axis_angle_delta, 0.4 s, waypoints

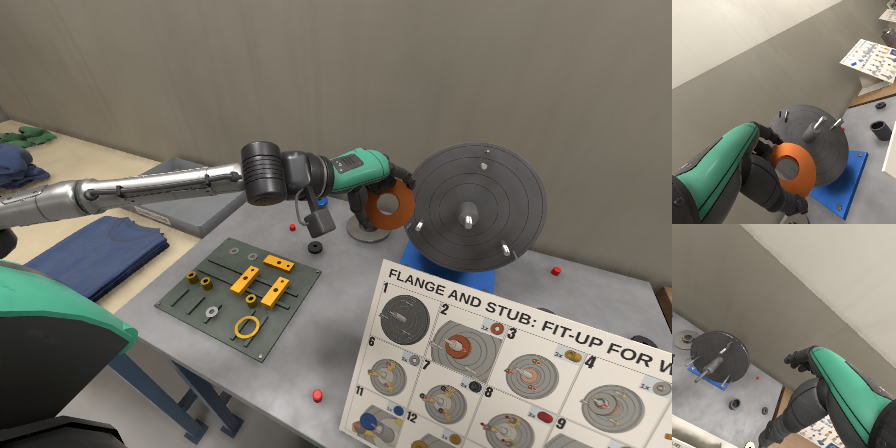R 474 -151 594, 0 0 -100, 100 0 0, 96, tips 15 -12 123, 21 106 124, 4 106 125, -13 107 122, -28 104 102. L 483 131 269, 47 -29 -83, -65 53 -55, 58, tips 17 3 125, 15 -94 126, 6 -45 63, -10 -43 56, -22 -42 51. Base. Head 26 39. Camera 90 37 562, 68 33 -65, 43 -90 -1

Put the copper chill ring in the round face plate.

right position: -0.1 0.0 0.0
left position: -3.6 -11.9 1.0; rotation: 0.46 -0.29 -0.84 28.6; gripper: 4.2; thumb: 0.0 -3.8 -0.2; index: 0.2 3.6 -0.2; middle: 0.0 0.0 0.0; ring: 0.0 0.0 0.0; little: 0.0 0.0 0.0
